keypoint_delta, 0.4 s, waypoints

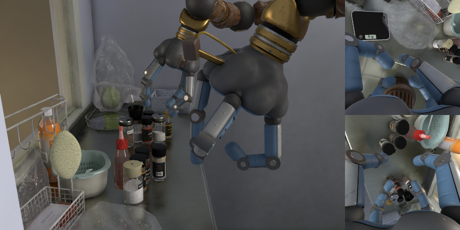R -36 237 837, -39 92 0, -67 -29 68, 82, tips 0 -55 179, 46 0 179, 0 46 179, -46 0 179. L 44 213 444, -47 88 6, -82 -46 35, 15, tips 0 0 179, 34 0 132, 0 -34 132, -34 0 132. Camera 463, 0 31 95, 100 0 0

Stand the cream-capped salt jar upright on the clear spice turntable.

R489526404466492514502492504t500509499i497500499m500497499r503500499 L499501500498498501505502498t500499500i500500500m500500500r500500500
